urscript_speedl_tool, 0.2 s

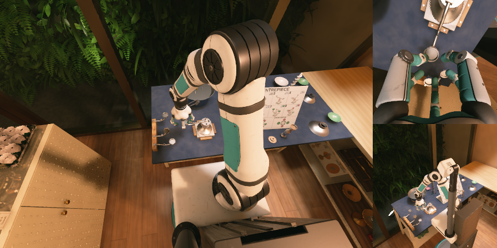R -22 719 464, 4 100 3, -45 4 -89, 52, tips 0 -34 147, 32 -11 147, 20 28 147, -20 28 147, -33 -11 146. Base. Camera 896, 0 85 53, 100 0 0

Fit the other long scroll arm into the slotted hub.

speedl(in_tool([-0.013, 0.067, -0.012, -0.07, -0.05, 1.45]), a=5)
rq_move(171)
set_thumb([0.000, 0.000, 0.000])
set_index([0.000, 0.000, 0.000])
set_middle([0.000, 0.000, 0.000])
set_ring([0.000, 0.000, 0.000])
set_little([0.000, 0.000, 0.000])
set_base([0.000, 0.000, 0.00])
